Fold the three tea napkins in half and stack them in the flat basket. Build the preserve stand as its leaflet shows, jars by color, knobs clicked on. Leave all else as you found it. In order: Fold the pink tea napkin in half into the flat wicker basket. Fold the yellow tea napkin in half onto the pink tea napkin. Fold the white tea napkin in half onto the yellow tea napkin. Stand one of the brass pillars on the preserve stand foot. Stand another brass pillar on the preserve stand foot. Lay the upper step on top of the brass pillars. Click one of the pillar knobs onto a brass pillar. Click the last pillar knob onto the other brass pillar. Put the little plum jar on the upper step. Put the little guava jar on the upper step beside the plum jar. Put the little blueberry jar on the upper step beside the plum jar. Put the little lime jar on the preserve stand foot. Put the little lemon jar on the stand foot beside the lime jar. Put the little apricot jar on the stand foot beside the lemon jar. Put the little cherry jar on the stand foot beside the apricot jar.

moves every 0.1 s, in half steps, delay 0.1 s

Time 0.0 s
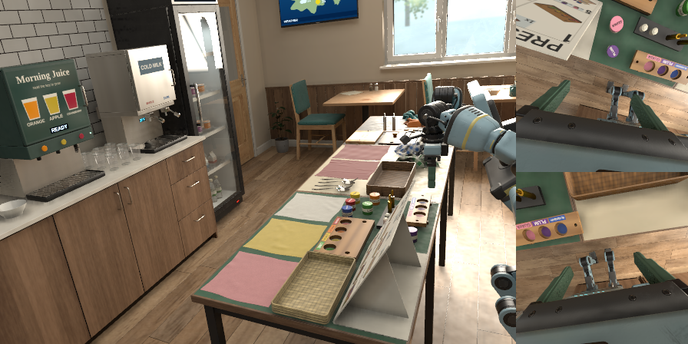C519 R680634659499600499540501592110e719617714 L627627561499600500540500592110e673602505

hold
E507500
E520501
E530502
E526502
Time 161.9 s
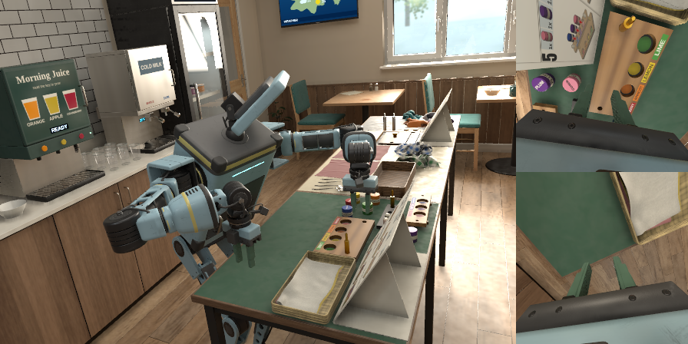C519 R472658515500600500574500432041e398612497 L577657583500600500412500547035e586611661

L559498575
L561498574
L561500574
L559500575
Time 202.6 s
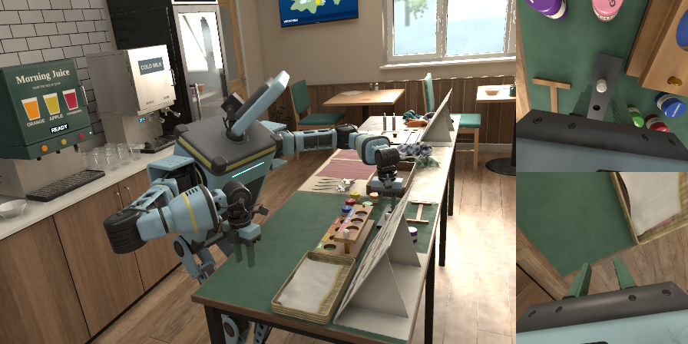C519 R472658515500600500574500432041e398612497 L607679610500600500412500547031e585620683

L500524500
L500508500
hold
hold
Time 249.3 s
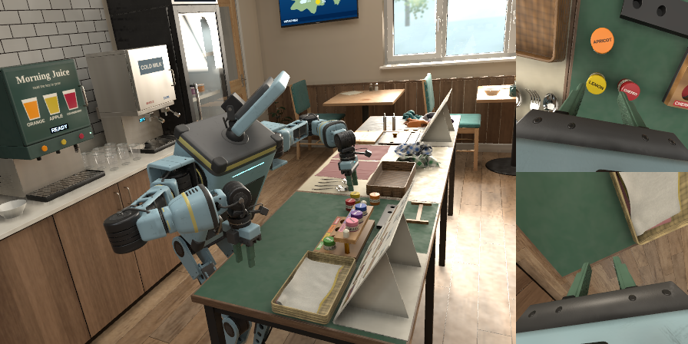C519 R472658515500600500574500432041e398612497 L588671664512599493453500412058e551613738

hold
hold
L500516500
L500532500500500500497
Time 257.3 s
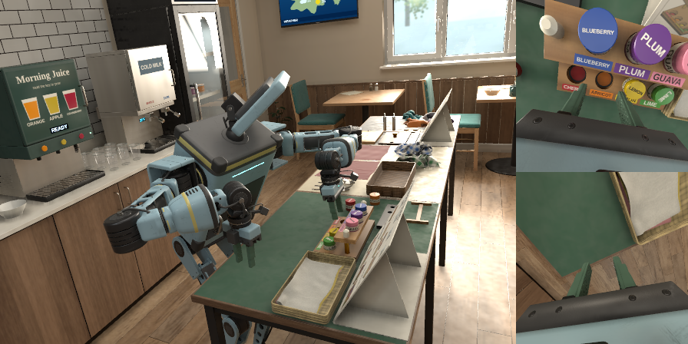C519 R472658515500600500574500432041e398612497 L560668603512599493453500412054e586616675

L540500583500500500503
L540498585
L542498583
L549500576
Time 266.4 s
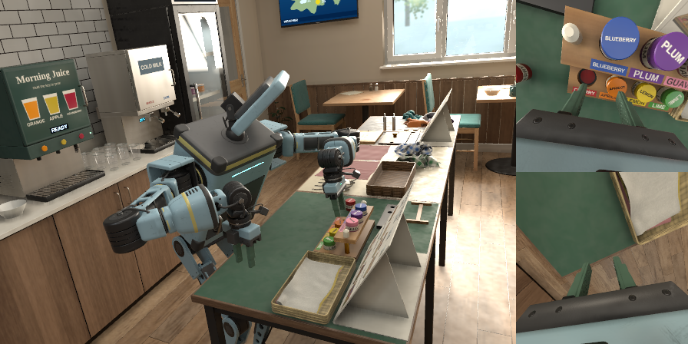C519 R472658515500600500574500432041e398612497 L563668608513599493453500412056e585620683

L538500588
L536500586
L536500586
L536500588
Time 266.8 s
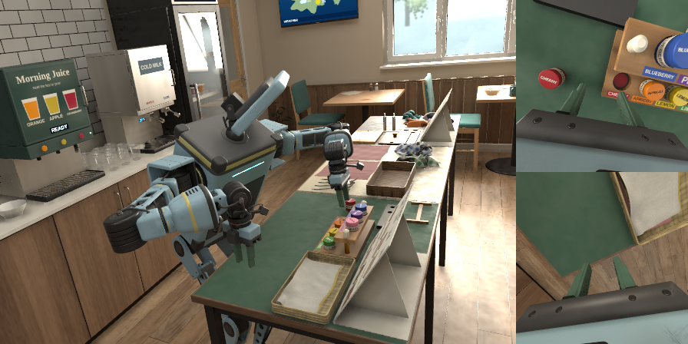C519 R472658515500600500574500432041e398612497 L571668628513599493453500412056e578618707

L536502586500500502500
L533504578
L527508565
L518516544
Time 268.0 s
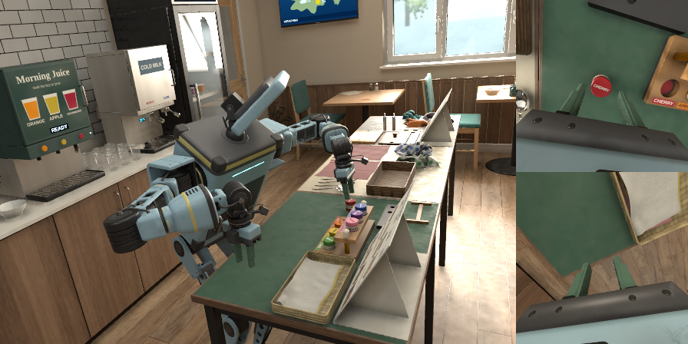C519 R472658515500600500574500432041e398612497 L580673648512599493453500412056e564613728

L500538500
L498538500
L498530500
L500522500
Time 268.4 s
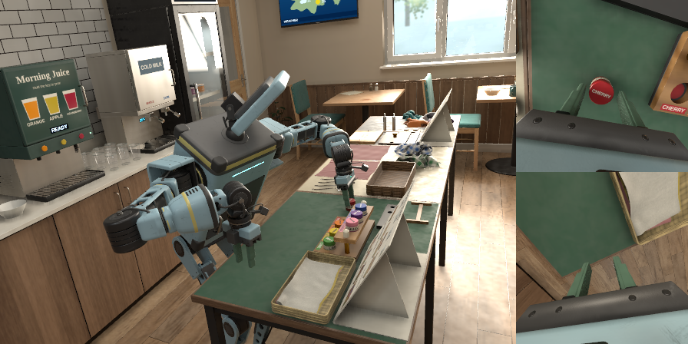C519 R472658515500600500574500432041e398612497 L579681648512599493453500412056e564615727

L500512500
L500504500
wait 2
L500500500500500500494
hold
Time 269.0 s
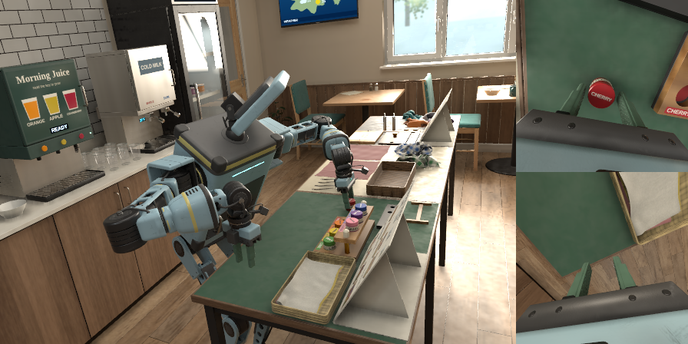C519 R472658515500600500574500432041e398612497 L579683648512599493453500412056e564615727

L500500500500500500494
L500500500500500500494
hold
L500500500500500500494
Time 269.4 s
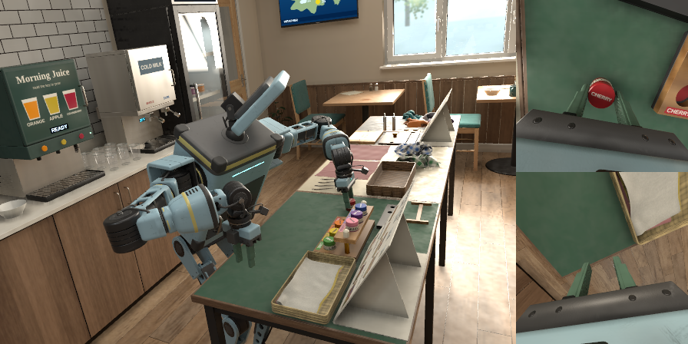C519 R472658515500600500574500432041e398612497 L579683648512599493453500412044e564615727

hold
L500500500500500500494
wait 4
L500480500
L499458496
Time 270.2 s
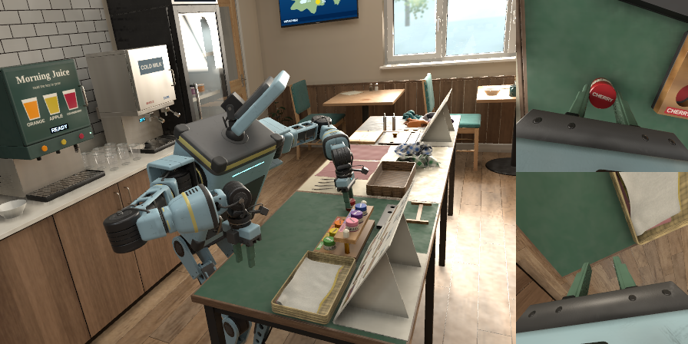C519 R472658515500600500574500432041e398612497 L579682648512599493453500412040e564615727

L496444488
L491442479
L484458458
L475478437
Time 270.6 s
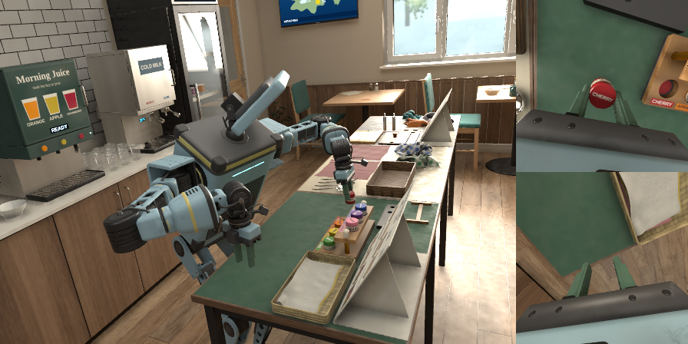C519 R472658515500600500574500432041e398612497 L578671645512599493453500412040e567615723

L472492425e556512420
L469496423e551510416
L469496421e546514409
L467502424500500500500e540514408
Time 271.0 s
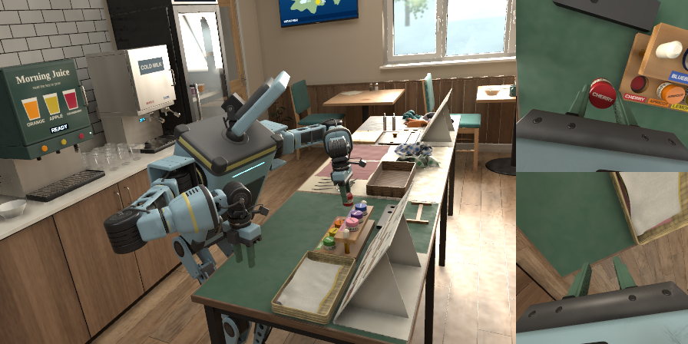C519 R472657515500600500574500432041e398611497 L572668628512599493453500412040e579618705

L476506431e531514415
L481508438e522512426
L488510453
L492508469
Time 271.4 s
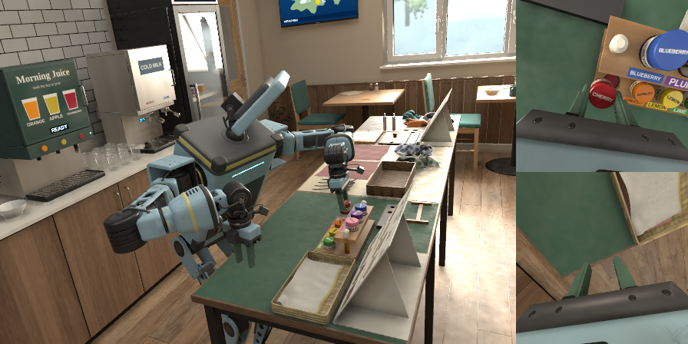C519 R472658515500600500574500432041e398612497 L566670613512599494453500412040e584621689

L496504484
hold
hold
L502512500
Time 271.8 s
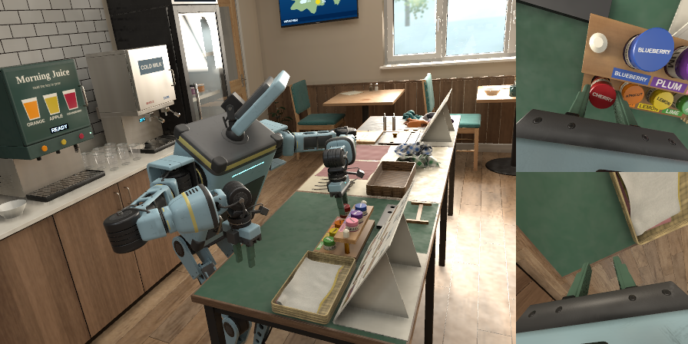C519 R472658515500600500574500432041e398612497 L566671610512599493453500412040e585621686

L502522500
L500522500
L500518500
L500518498
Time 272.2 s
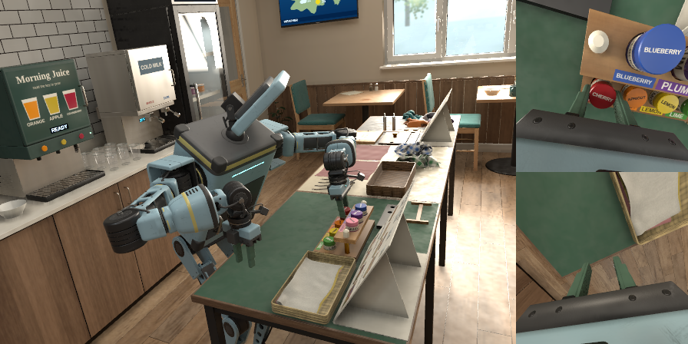C519 R472658515500600500574500432041e398612497 L566675610512599493453500412040e584623687

L500518500
L500516500
L500514500
L500510500
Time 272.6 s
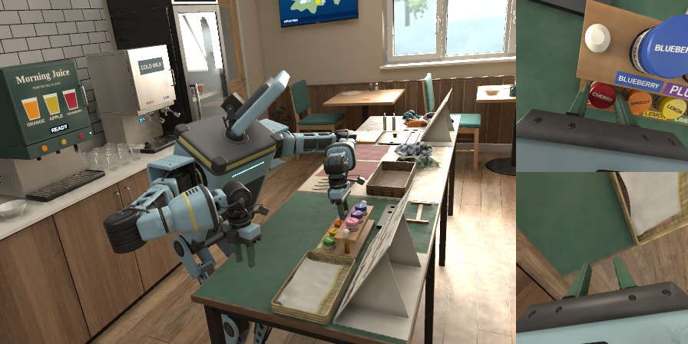C519 R472658515500600500574500432041e398612497 L566679610512599493453500412040e584625686

L500508500
L500506500
hold
L500502500
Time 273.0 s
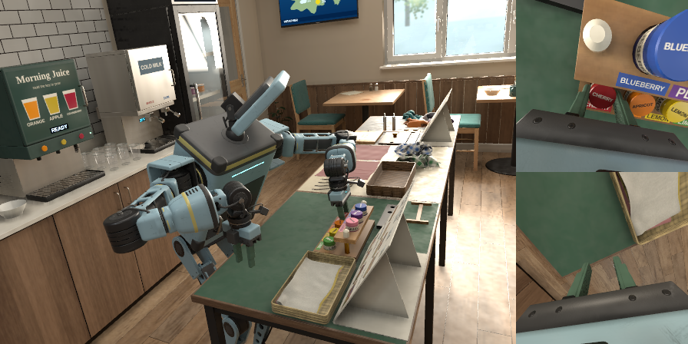C519 R472658515500600500574500432041e398612497 L566680610512599493453500412040e584625687

hold
hold
L500502500500500500511
hold
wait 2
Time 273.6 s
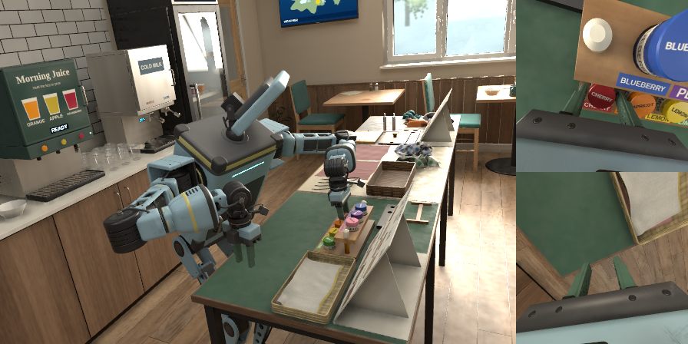C519 R472658515500600500574500432041e398612497 L566681610512599493453500412051e584626687

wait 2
L498480500
L498456502500500500503
L499438510500504500500
L503432522502508502508e498464518
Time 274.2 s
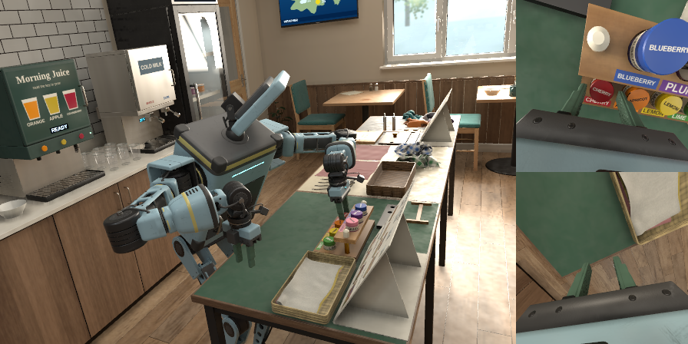C519 R472658515500600500574500432041e398612497 L566672611512599493452500412054e584622688

L508440541505518503500e494464541
L514454559505526505509e483472565
L515460569505530507500
L516460571507532507509
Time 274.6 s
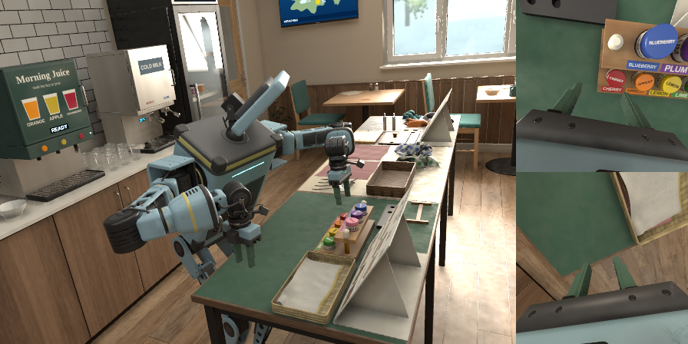C519 R472657515500600500574500432041e398611497 L568660623507600494437500422071e581615700

L516464571507532507500
L515462569505530505506
L515466563505528505500
L514472555507524505503
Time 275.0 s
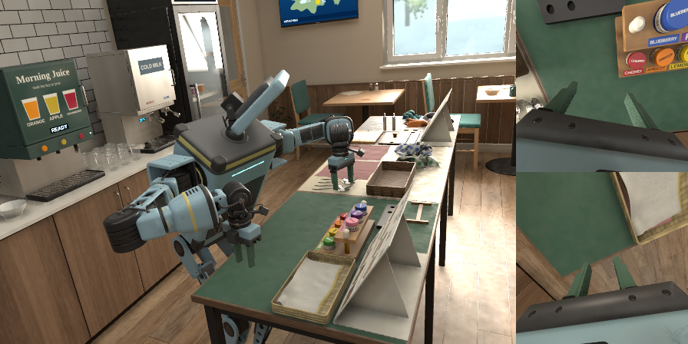C519 R472658515500600500574500432041e398611497 L571653638502600497421500439086e574612715

L510478541505518503500
L506484527502512502500
L504492514502506502500
hold
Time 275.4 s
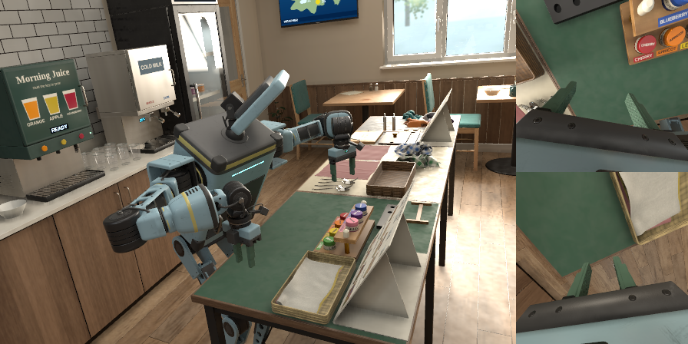C519 R472658515500600500574500432041e398611497 L573649645500600500415500447089e570611720

hold
hold
hold
hold
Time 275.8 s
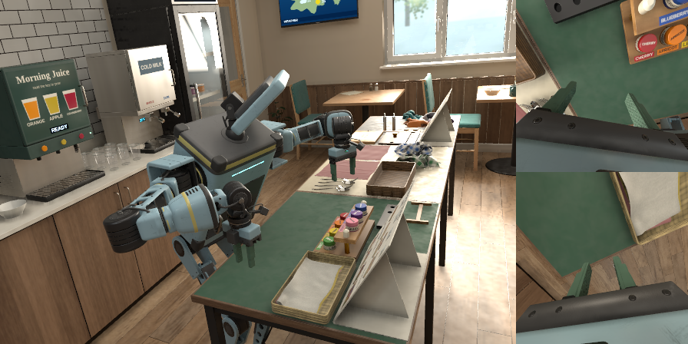C519 R472658515500600500574500432041e398611497 L573649645500600500415500447089e570611719

hold
hold
hold
hold
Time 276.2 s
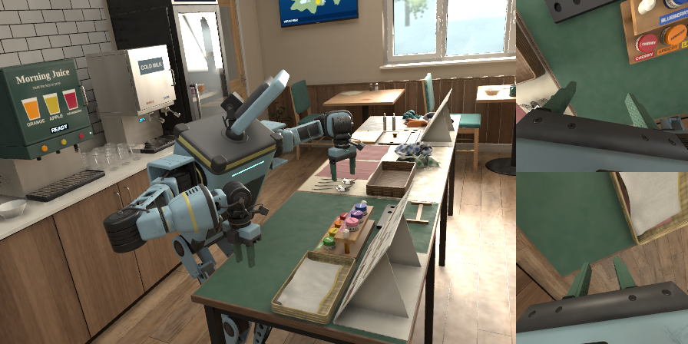C519 R472658515500600500574500432041e398611497 L573649645500600500415500447089e571611719

hold
hold
hold
hold
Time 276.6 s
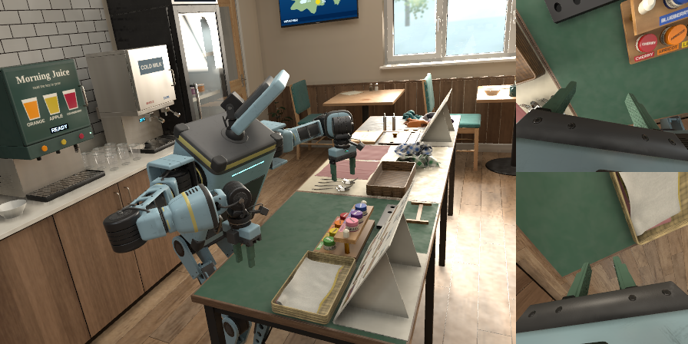C519 R472658515500600500574500432041e398611497 L573649645500600500415500447089e571611719

done
